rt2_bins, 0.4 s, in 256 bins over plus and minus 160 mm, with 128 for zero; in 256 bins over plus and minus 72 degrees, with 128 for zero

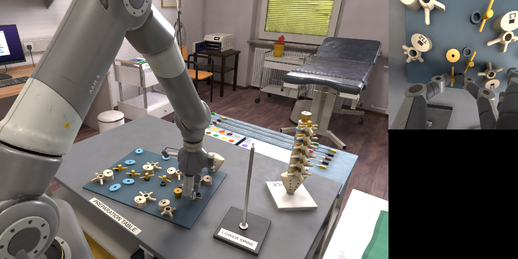R 536 190 824, 5 4 -100, 80 59 6, 8, tips 0 -18 175, 30 119 161, 0 13 177, -30 120 161. Base. Camera 111 -409 1405, 52 74 -43, 82 -57 1

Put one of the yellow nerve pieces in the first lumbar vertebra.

0 128 128 132 128 128 128 255 128 129 127 128 120 133 128 128 128 128 120 133 128 128 128
